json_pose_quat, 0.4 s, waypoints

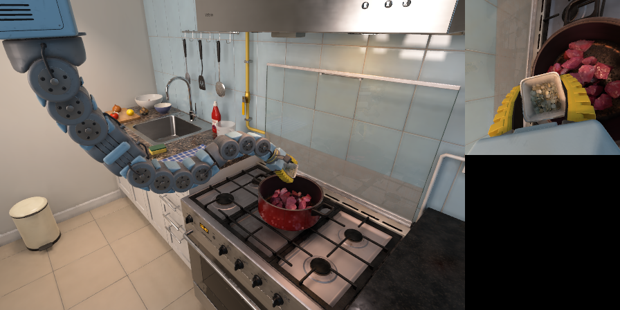R 817 -206 1042, 66 -27 -70, -74 -37 -56, 60. Base. Camera 16 -794 1621, 56 69 -45, 77 -64 -3
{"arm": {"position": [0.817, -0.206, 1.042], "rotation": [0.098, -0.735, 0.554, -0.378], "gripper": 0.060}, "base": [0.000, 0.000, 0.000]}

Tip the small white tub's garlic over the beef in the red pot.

{"arm": {"position": [0.829, -0.200, 1.042], "rotation": [0.198, -0.570, 0.711, -0.360], "gripper": 0.056}}
